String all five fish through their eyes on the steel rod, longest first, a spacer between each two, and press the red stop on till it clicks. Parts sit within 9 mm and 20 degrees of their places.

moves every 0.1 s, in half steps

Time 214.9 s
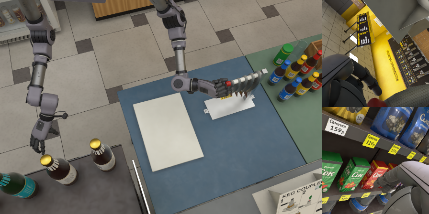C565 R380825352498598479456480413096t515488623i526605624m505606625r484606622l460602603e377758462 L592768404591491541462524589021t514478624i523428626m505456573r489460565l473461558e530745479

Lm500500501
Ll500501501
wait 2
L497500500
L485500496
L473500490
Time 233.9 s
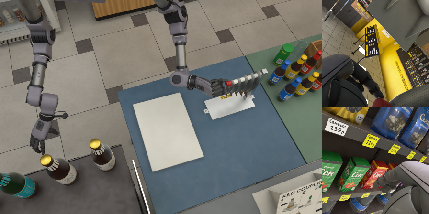C565 R380825352498598479456480413096t515488623i526605624m505606625r484606622l460602603e377758462 L590768404595486529474521594011t514472624i522437626m505455562r488458556l472460551e532743485

Lt501500500i500499500
Lt500500499i500499500
L500500500t500503500i500495500
L497500500t500508500i501492500m500501505r500501504l500501504
L478498494t500511500i501489500m500501506r500502506l501502505
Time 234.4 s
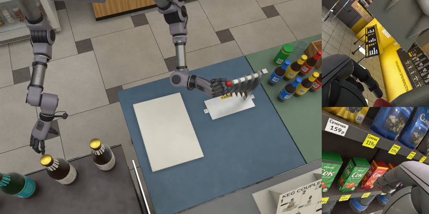C565 R380825352498598479456480413096t515488623i526605624m505606625r484606622l460602603e377758462 L589768403595486529474521594019t515477624i522431626m505456565r488459558l473461553e532743485

L456496487t500510500i501490500m500500506r500502508l501502506
L440496482t500505500m500500506l500501504
L432496477m500500506r500500504l500500503
L426494476l500500502
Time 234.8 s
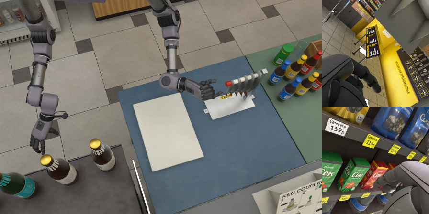C565 R380825352498598479456480413096t515488623i526605624m505606625r484606622l460602603e377758462 L576767399595486529474521594030t515485624i523422626m505456573r489460565l473462558e524748483

L429494477
L440494482
L458496486
L477498492
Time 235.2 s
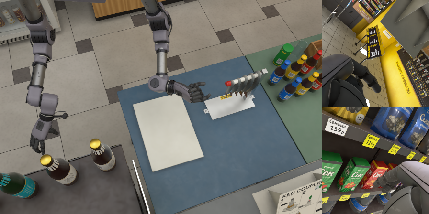C565 R380824352498598479456480413096t515488623i526605624m505606625r484606622l460602603e377758462 L564766395595486529474521594030t515484624i523422626m505456574r489460566l473463559e514753481

hold
hold
hold
hold
